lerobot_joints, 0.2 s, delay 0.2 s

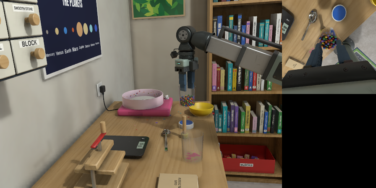R joints -26 110 81 103 0 -110 -160, 627 282 219, 0 -1 -100, 10 -99 1, 39. Camera -158 1032 491, 81 -53 -26, -56 -83 -6
{"j1.pos": -26.2, "j2.pos": 110.2, "j3.pos": 81.3, "j4.pos": 102.7, "j5.pos": -0.5, "j6.pos": -110.2, "j7.pos": -160.0, "grip.pos": 41}

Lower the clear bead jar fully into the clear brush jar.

{"j1.pos": -35.2, "j2.pos": 111.3, "j3.pos": 64.1, "j4.pos": 85.0, "j5.pos": 0.0, "j6.pos": -111.3, "j7.pos": -159.9, "grip.pos": 44}
